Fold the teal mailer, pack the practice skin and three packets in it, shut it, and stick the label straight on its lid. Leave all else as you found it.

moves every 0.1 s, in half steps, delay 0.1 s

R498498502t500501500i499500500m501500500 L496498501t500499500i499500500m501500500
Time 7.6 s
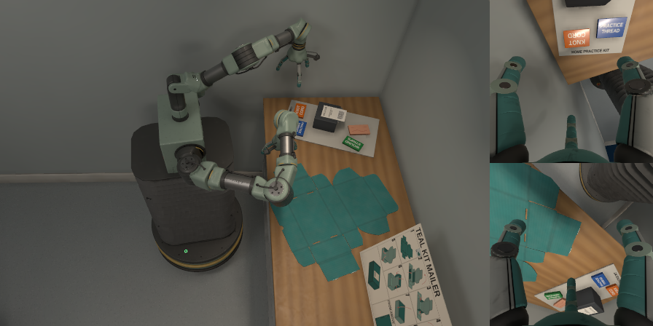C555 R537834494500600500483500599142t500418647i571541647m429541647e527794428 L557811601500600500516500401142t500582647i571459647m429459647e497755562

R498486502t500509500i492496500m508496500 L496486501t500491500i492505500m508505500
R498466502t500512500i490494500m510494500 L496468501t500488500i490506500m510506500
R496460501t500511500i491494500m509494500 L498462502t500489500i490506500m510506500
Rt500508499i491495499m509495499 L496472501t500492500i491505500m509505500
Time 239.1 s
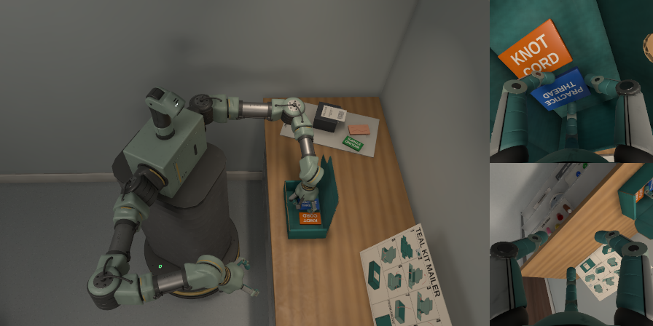C555 R498818354544588515584453528081t500451646i542524647m458524647e401766334 L561865454500600499400500498054t500531645i531481645m467482646e545791522

hold
Lm527504491
L498504502
hold
Lt501500500i488503497m513504497
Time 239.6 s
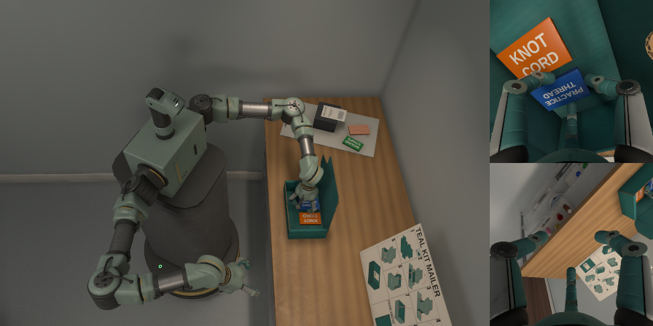C555 R498818354544588515584453528081t500451646i542524647m458524647e402766334 L561865455501600499400501498054t500531645i531482645m467482646e545791522

Li500500501m501500500
Lt500502500i501499500m499499500
Lt500503500i503498500m499497500
Lt500504500i504497500m499497500
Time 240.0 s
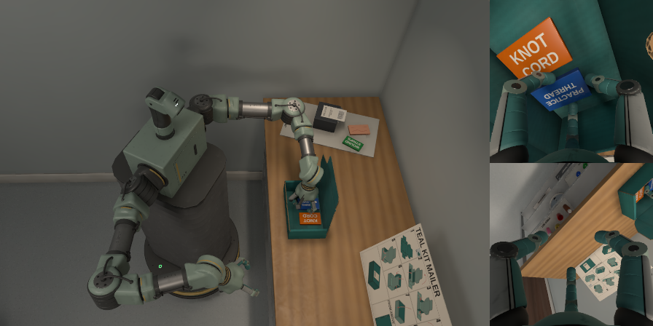C555 R498818354544588515584453528081t500451646i542524647m458524647e402766334 L561865455501600499400501498057t500532645i531482645m463482646e545791522

Lt500510501i509495501m496495500
Lt500515502i517491502m491492500
Lt500514501i520489502m490491499
Lt500509501i521489502m495496500
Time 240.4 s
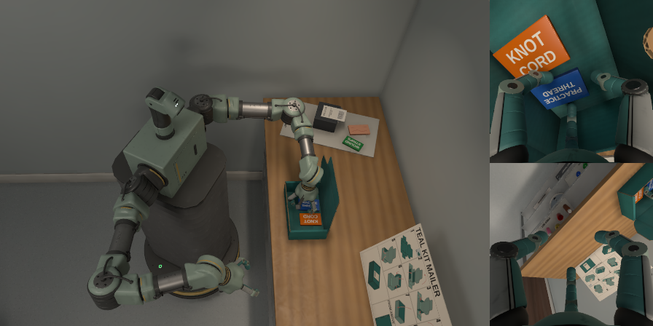C555 R498818354544588515584453528081t500451646i542524647m458524647e402766334 L561866455500600499400500498077t500545646i539477646m457476647e545791522

Lt500504500i504498500m499500500
Li497502500
Lt500501500i494504500m501501500
hold
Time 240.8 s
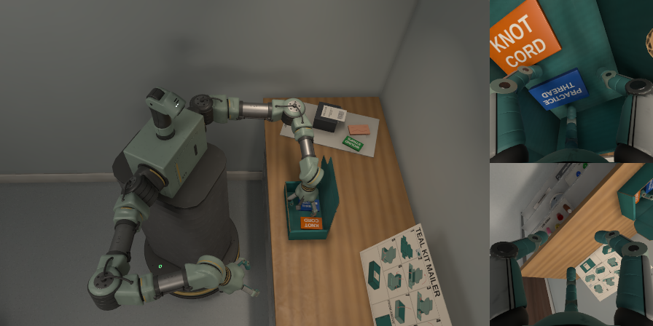C555 R498818354544588515584453528081t500451646i542524647m458524647e401766334 L561866454500600500400500498090t500551646i548472646m454474646e545792522

Lm501500500
L500488502
L500470502i499500500
L498434502
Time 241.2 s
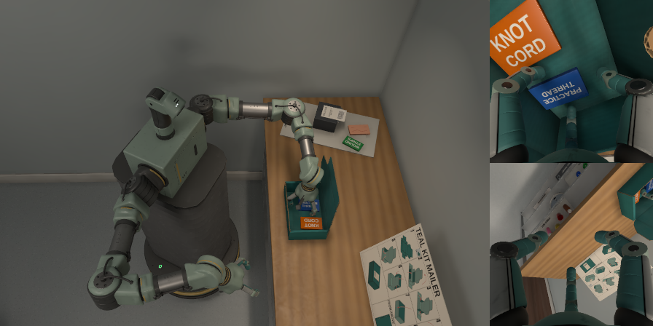C555 R498818354544588515584453528081t500451646i542524647m458524647e401766334 L561865454500600500400500498088t500551647i545474647m455474646e545791522

L498392502
L491368521
L479366553
L458390574
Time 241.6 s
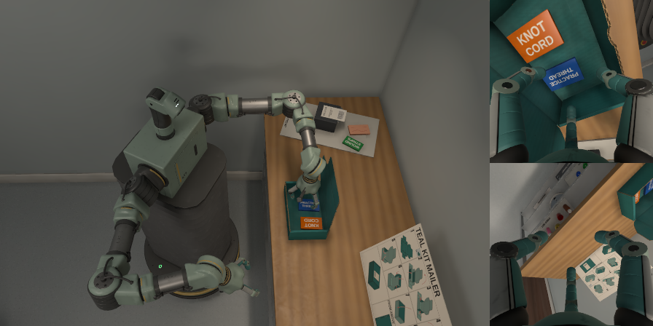C555 R498818354544588515584453528081t500451646i542524647m458524647e401766334 L561848456500600500400500498088t500551647i545474647m455474646e545782524

L429422576
L409448565
L396460556
L410472544
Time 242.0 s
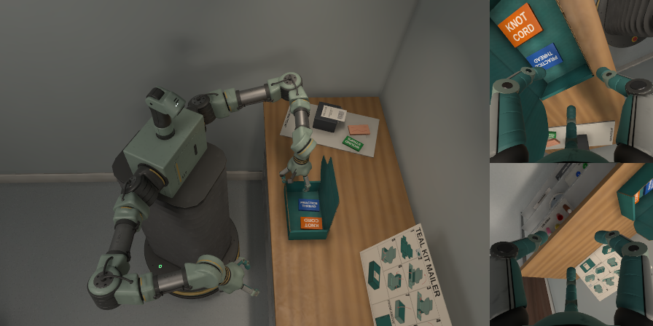C555 R498818355544588515584453528081t500451646i542524647m458524647e401766334 L549835467501600499400501498088t500551647i545474647m455474646e542770536

L443482527
hold
L493496505
hold
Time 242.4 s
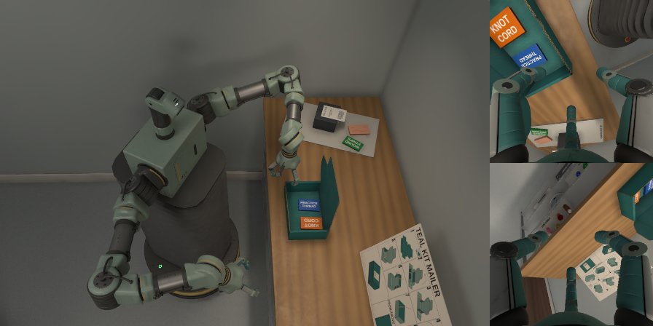C555 R498818354544588515584453528081t500451646i542524647m458524647e402766334 L540833472500600500400500498088t500551647i545474647m455474646e540766542

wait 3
L497498504
hold
hold
L499498504 B500504498
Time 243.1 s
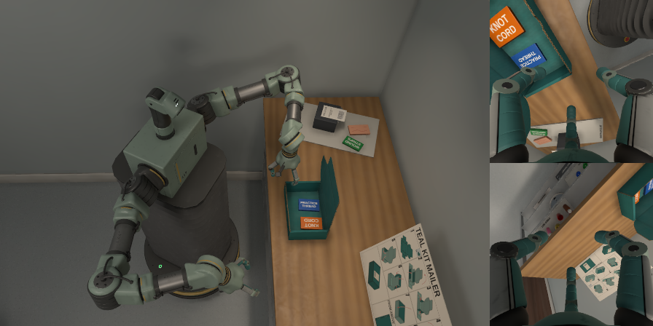C555 R498818354544588515584453528081t500451646i542524647m458524647e402766334 L540833472500600500400500498088t500551647i545474647m455474646e540766542

B499514494
B498528488
L502500512 B497541482
B497551478
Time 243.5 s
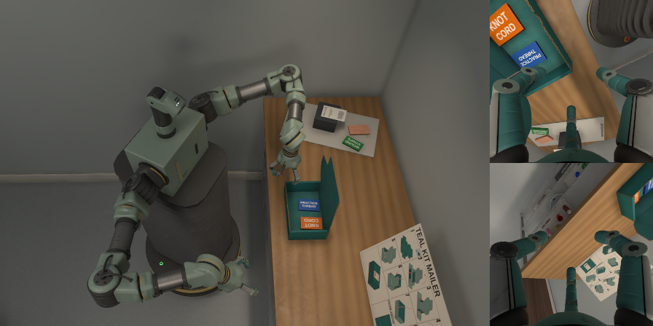C555 R497819357545588515584453526081t500451646i542524647m458524647e402765340 L542832474500600501400500500088t500551647i545474647m455474646e544766546

B496557475
B496558475
B497554476
B497546480
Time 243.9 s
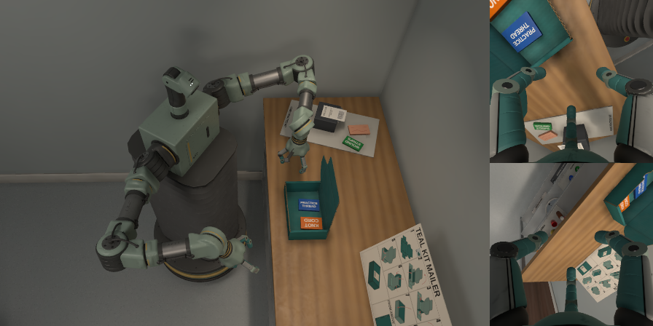C555 R499818376545588511586453521081t500451646i542524647m458524647e401765364 L552833489500600499400500507088t500551647i545474647m455474646e558767559

B498535485
B499521491
hold
hold
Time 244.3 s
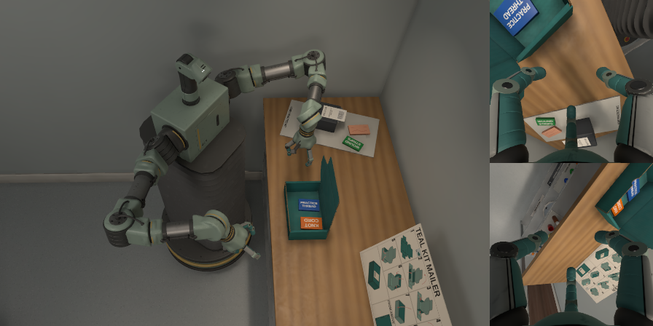C555 R501818387546588508587453516081t500451646i542524647m458524647e402766379 L559833497500600499401500512088t500551647i545474647m455474646e568766566

hold
hold
hold
hold
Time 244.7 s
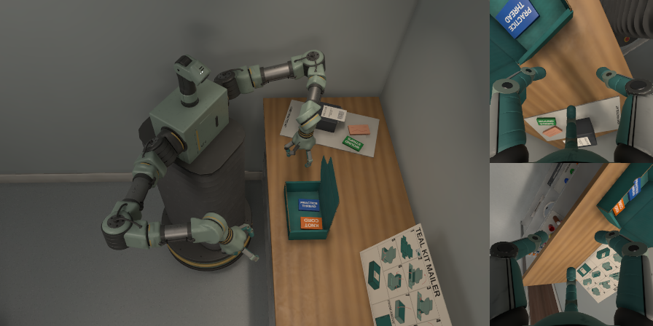C555 R500819385546588509587453516081t500451646i542524647m458524647e402766379 L558832495500600500401500512088t500551647i545474647m455474646e568766566

hold
hold
hold
hold
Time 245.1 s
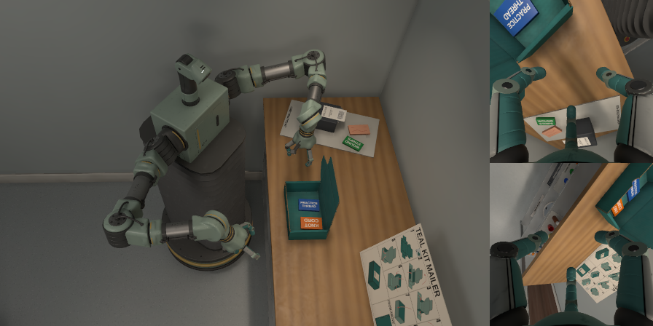C555 R500818386546588509587453516081t500451646i542524647m458524647e402766379 L559833497500600500401500512088t500551647i545474647m455474646e568766566

hold
hold
L491514541500524500500t500503500i502499500m498499500
L490528575500544500500t500510500i508495500m492495500
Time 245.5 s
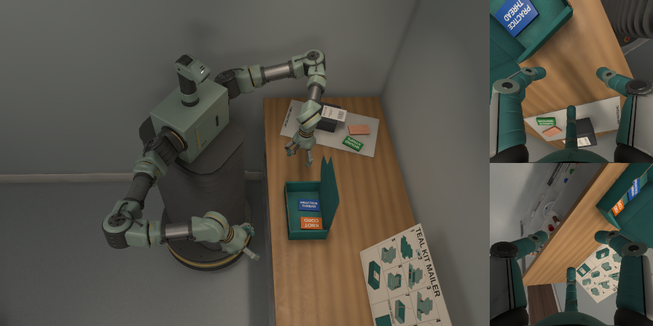C555 R500818386546588509587453516081t500451646i542524647m458524647e402766379 L558833496500600500401500512088t500551647i545474647m455474646e568766566

L526528591500546500500
L574514583500534500500
L612504572500524500500
L629500565500518500500
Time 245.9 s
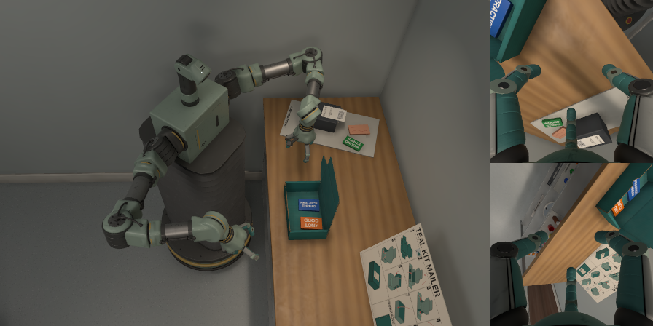C555 R500818386546588509587453516081t500451646i542524647m458524647e402766379 L562837508500600500406500534105t500561647i552470647m448470647e567772579

L635500554500516500500
L639498544500514498500
L640498536500514498500
L643496533500514498500
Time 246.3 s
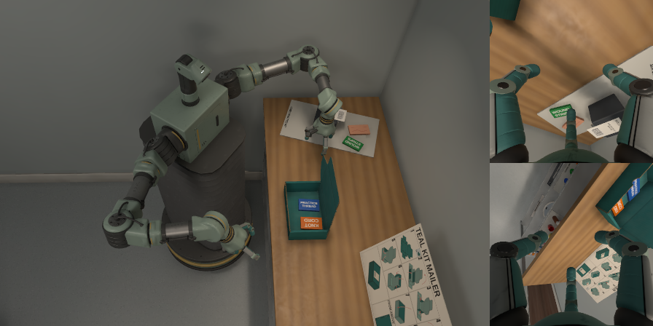C555 R500818386546588509587453516081t500451646i542524647m458524647e402766379 L584837518499600500410499543106t500561647i553469647m447469646e565777586

L643498533500512498500
L640496534500512498500
L625498552500514498500
L608500574500516498500
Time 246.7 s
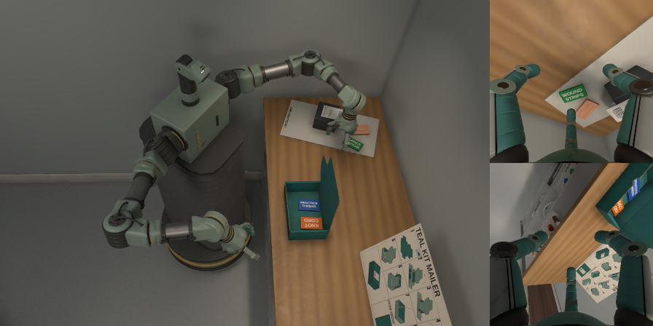C555 R500818386546588509587453516081t500451646i542524647m458524647e402766379 L609837523499600500413499549106t500561647i553469647m447469646e567779581

L583512590500516498500
L564520593501514496500
L538520569
hold
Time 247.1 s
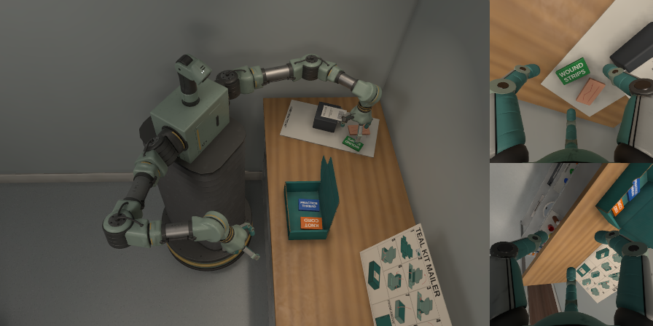C555 R500818386546588509587453516081t500451646i542524647m458524647e402766379 L625839537499600500418499557106t500561647i553469647m447469646e568782578

L504502511500502498500
hold
hold
hold
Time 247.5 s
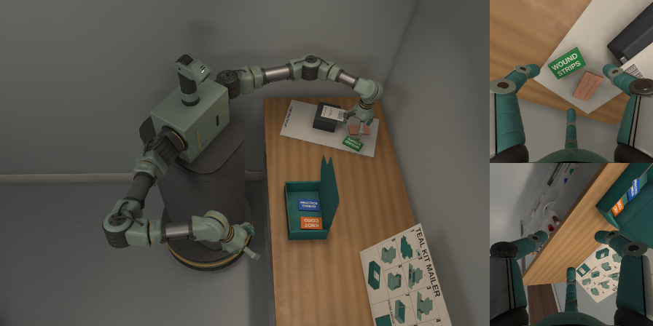C555 R500818386546588509587453516081t500451646i542524647m458524647e402766379 L628841541500600500419500559106t500561647i553469647m447469646e568784580

L496534499t500493500i496503500m504503500
L496572497
L494604497i496503500m504503500
L495608495i496502500m505503500
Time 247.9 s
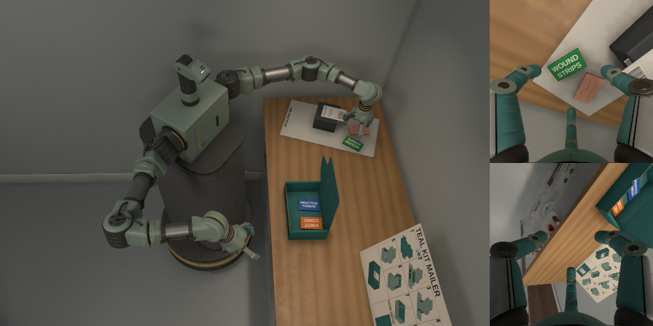C555 R500818386546588509587453516081t500451646i542524647m458524647e402766379 L627845541500600500419500559099t500556647i550471647m450471646e568786579

L494586497i496502500m505503500
L496558499i496502500
L496536499t500498500i496503500m505502500
L496528501t500497500i496503500m505502500
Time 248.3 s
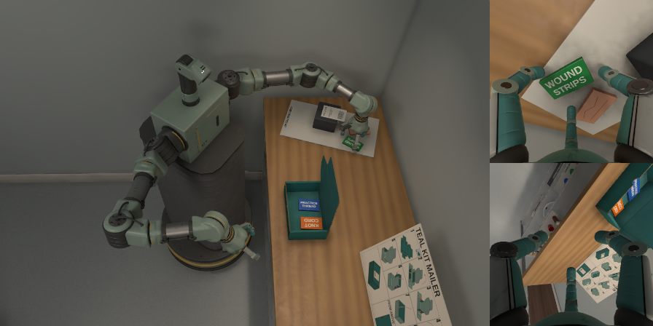C555 R500818386546588509587453516081t500451646i542524647m458524647e402766379 L627861540500600500419500559091t500554647i546473647m455474646e568794578

L498518502t500496500i496503500m504503500
Lt500495500i496502500m504503500
Lt500495500i495502500m504503500
Lt500495500i495502500m504502500
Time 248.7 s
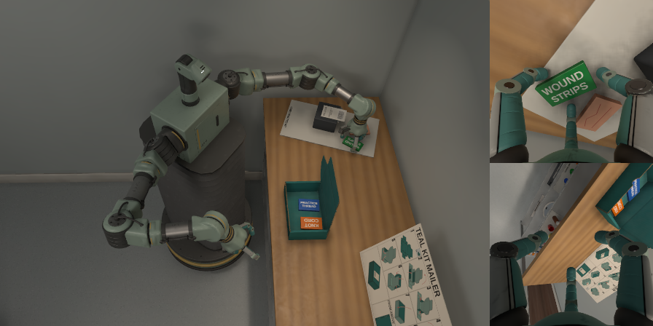C555 R500818386546588509587453516081t500451646i542524647m458524647e402766379 L627865540500600500419500559081t500550647i542476647m459477646e568796578

Lt500495500i496502500m504502500
Lt500495500i496503500m504502500
Lt500495500i496503500m504502500
Lt500495500i496503500m504502500
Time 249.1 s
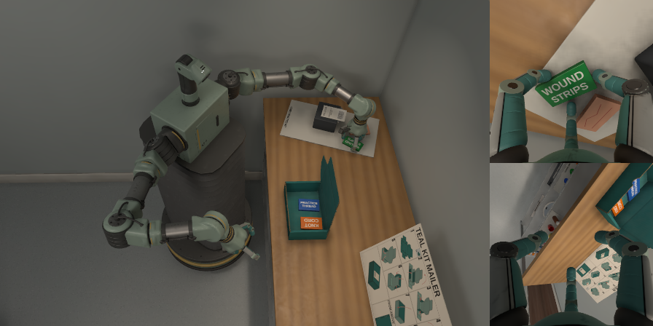C555 R500818386546588509587453516081t500451646i542524647m458524647e402766379 L627865540500600500419500559070t500544647i537479647m464479647e568796578

Lt500495500i495502500m504502500
Lt500495500i495502500m504502500
Lt500495500i495502500m504503500
Lt500499500i499501500m501500500
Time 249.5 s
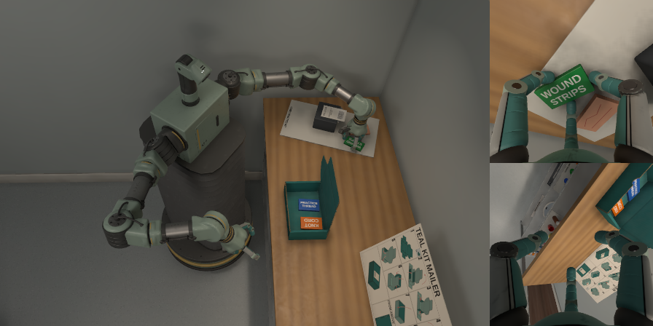C555 R500818386546588509587453516081t500451646i542524647m458524647e402766379 L627865540500600500419500559059t500538647i532481647m468481647e568796578

Lt500494498i491505497m509505497
Lt500487496i483510494m517509494
Lt500482494i477513490m523513490
Lt500486496i477511491m522511492
Lt500491497i476509491m523508492
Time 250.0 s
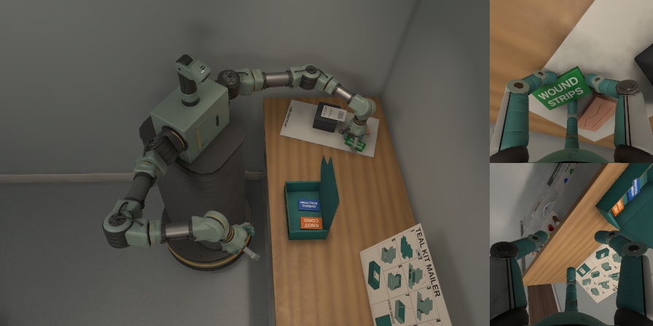C555 R500818386546588509587453516081t500451646i542524647m458524647e402766379 L627865540500600500419500559049t500530645i530485646m470486645e568796578

Lt500495499i475506491m523505492
Lm524503492
Li475505491m525502492
Li475504492
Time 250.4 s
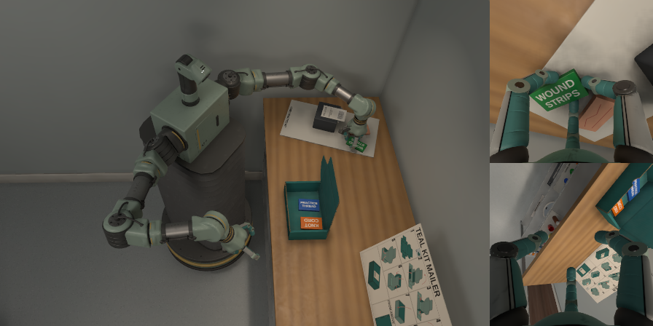C555 R500818386546588509587453516081t500451646i542524647m458524647e402766379 L627865540500600500419500559044t500526644i530487645m470488645e568796578

Lt500497499i475503492m525502492
Lm525502491
Lt500498499
L496496499t500499499i474504490m526503490
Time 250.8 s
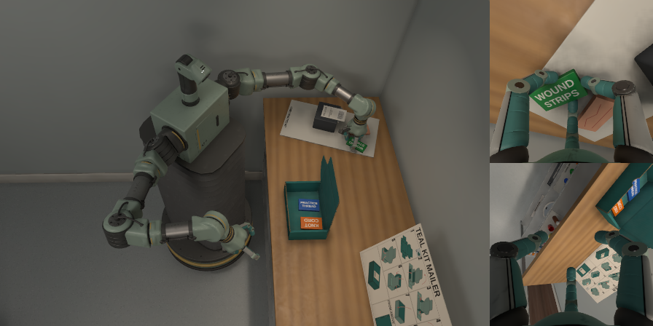C555 R500818386546588509587453516081t500451646i542524647m458524647e402766379 L627865540500600500419500559044t500525644i530486646m471486646e568796578

Li474503491m525503491
Lt501500500m524502491
Li474502491
Lt500501501
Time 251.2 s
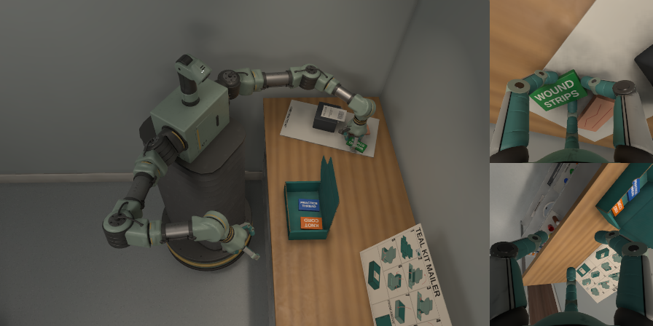C555 R500818386546588509587453516081t500451646i542524647m458524647e402766379 L627865540500600500419500559044t500525643i530486646m471486645e568796578

L498498500m525501492
Lt500494498i479509492m520509493
L498492500m520509492
L496480501i479509492
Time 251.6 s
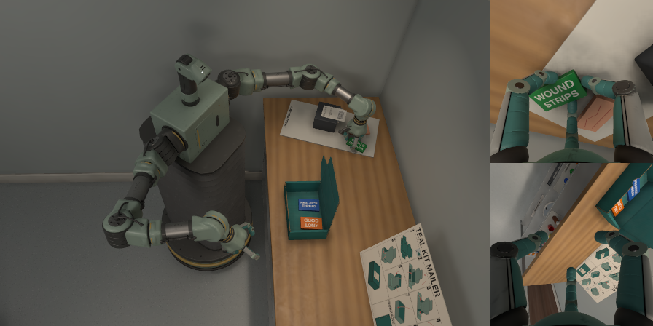C555 R500818386546588509587453516081t500451646i542524647m458524647e402766379 L627865540500600500419500559045t500525644i530486646m471485646e568796578

L496458501m521507492
L498434502i478507492m521506493
L498416500m521505493
L498406500
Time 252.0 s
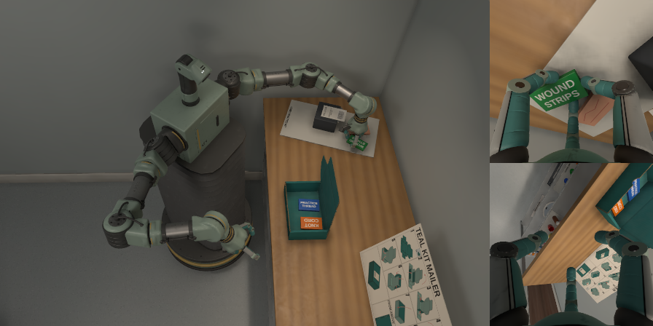C555 R500818386546588509587453516081t500451646i542524647m458524647e402766379 L627860540500600500419500559044t500525644i530487646m471488645e568793579

L496420499
L498448502
hold
L498492502i478506492m521505493
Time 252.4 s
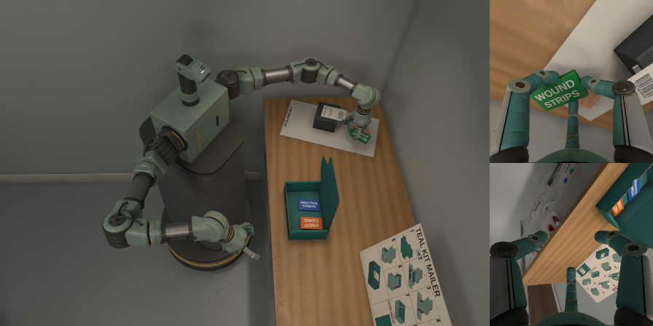C555 R500818386546588509587453516081t500451646i542524647m458524647e402766379 L627847540500600500419500559043t500525644i530487646m471488645e568787580

hold
Lm521504493
L494490497
L482460487500498500500
L466430470500496500500
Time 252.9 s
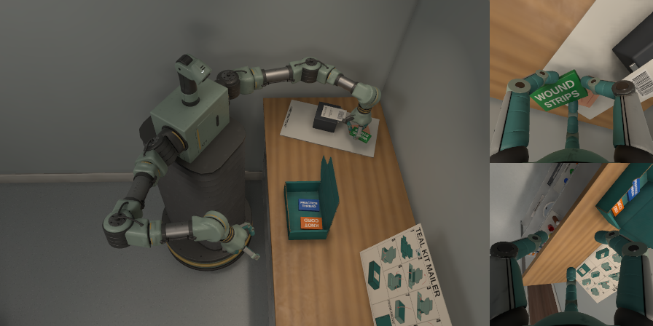C555 R500818386546588509587453516081t500451646i542524647m458524647e402766379 L627846540500600500419500559043t500525644i530487646m471487645e568787580

L454434430500488500500
L441458398500482500500
L411484399500478500500e503478480
L378494426500478500500e496480514
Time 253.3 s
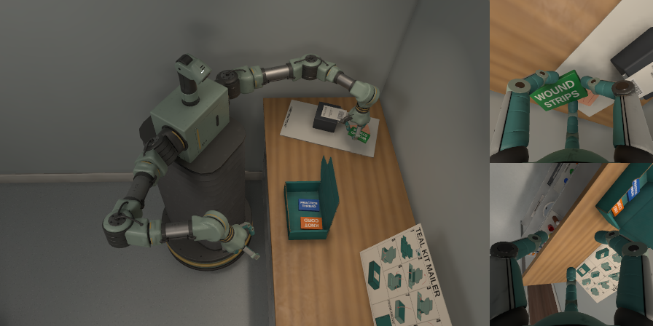C555 R500818386546588509587453516081t500451646i542524647m458524647e402766379 L621837530500600500416500554043t500525644i530487646m472487645e568782578

L351496454500480502500e488476539
L339498468500482502500
L337498470500482502500
L339498466500480502500
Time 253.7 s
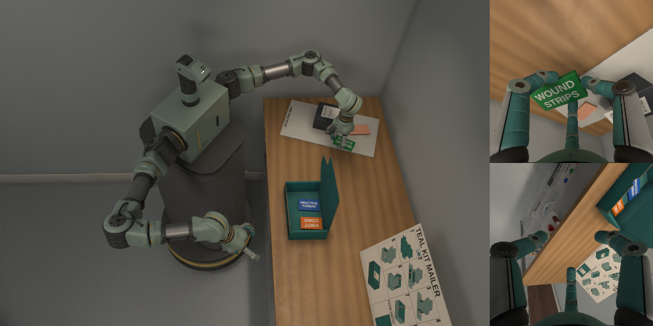C555 R500818386546588509587453516081t500451646i542524647m458524647e402766379 L599837519501600500410501544043t500525644i530487646m472487645e567778582

L343498455500480502500
L347500443500478502500
L355498432500478502500
L368498423498476502500
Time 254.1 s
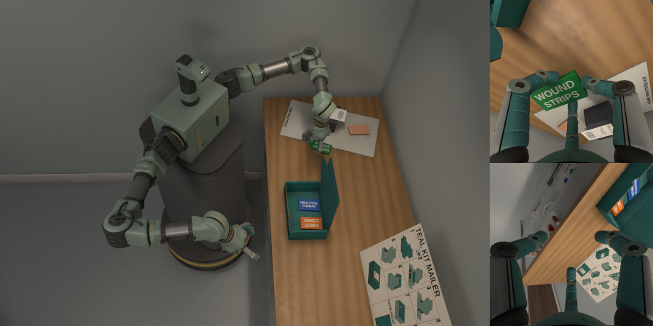C555 R500818386546588509587453516081t500451646i542524647m458524647e402766379 L573837512501600500406501533043t500525644i529487646m472487645e566774582

L413500399500478502500i478506492m520504493
L458500372500478502500
L491502351500480502500e507494343
L505502343498480502500e498506346
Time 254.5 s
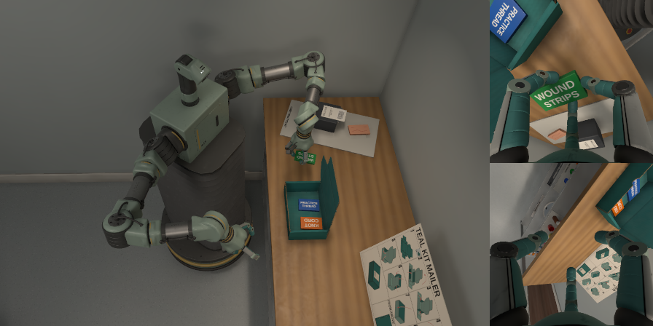C555 R500818386546588509587453516081t500451646i542524647m458524647e402766379 L556837495501600501402500521043t500525644i529487645m472487645e569769564

L509502341498480500500
L509502341498480500500
L507500341498480500500i478505492
L509506343498480500500
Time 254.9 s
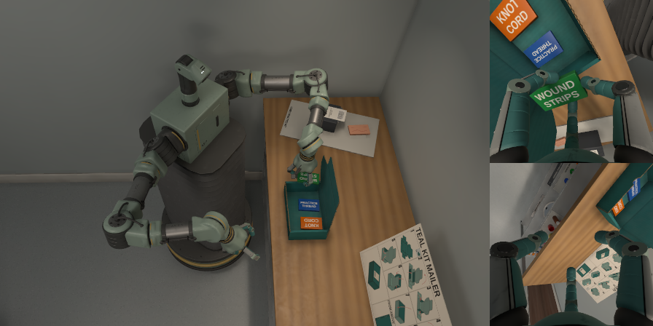C555 R500818385546588509587453516081t500451646i542524647m458524647e402766379 L558838468500600501400500509043t500525644i529487645m472486645e567769537

L515526353498484500500
L523554370
L523592408496496497500
L519616446i477505492
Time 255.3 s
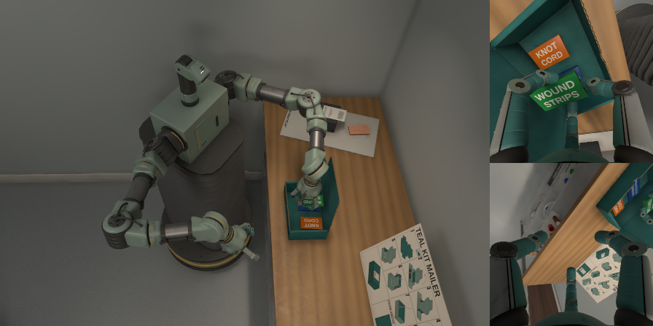C555 R500818385546588509587453516081t500451646i542524647m458524647e402766379 L560842443499600501400499499043t500524643i529487645m472486645e559773513

L511604480
L505572497
L502544502t500496498
L499530504
